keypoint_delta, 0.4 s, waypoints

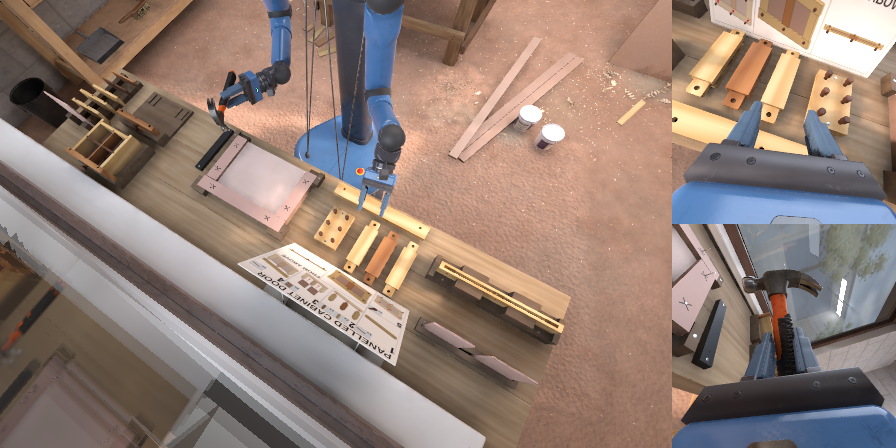R -437 807 770, -77 -13 -62, 4 -99 16, 28. L 47 884 376, -27 64 -72, -94 0 35, 60. Base. Camera 1739, -7 93 35, 100 7 0

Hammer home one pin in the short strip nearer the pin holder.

R503532493500487503498542491 L501500501 B500500500
